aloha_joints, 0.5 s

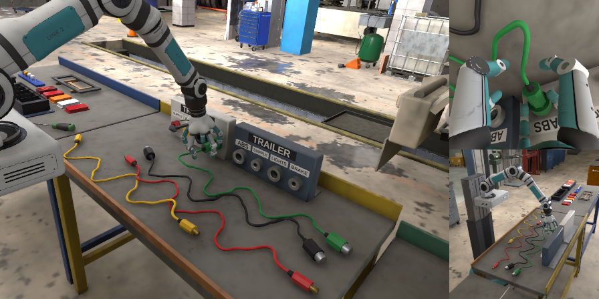R joints -2 55 84 -3 29 -5, 719 21 919, 20 -2 -98, 97 17 20, 93, tips 0 -54 147, 51 -16 147, 32 44 147, -32 45 147, -51 -17 147. Torso joints 809. Base. Camera -83 -756 1493, 68 57 -46, 67 -74 7
[-0.042, 0.959, 1.467, -0.061, 0.511, -0.080, 0.59, 0.000, -0.054, 0.147, 0.051, -0.016, 0.147, 0.032, 0.044, 0.147, -0.032, 0.045, 0.147, -0.051, -0.017, 0.147, 0.809, 0.000, 0.000, 0.000]

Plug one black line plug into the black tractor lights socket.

[-0.037, 0.833, 1.589, 0.000, 0.538, -0.323, 0.58, 0.000, -0.054, 0.146, 0.052, -0.016, 0.147, 0.032, 0.044, 0.147, -0.031, 0.044, 0.147, -0.051, -0.017, 0.147, 0.809, 0.000, 0.000, 0.000]
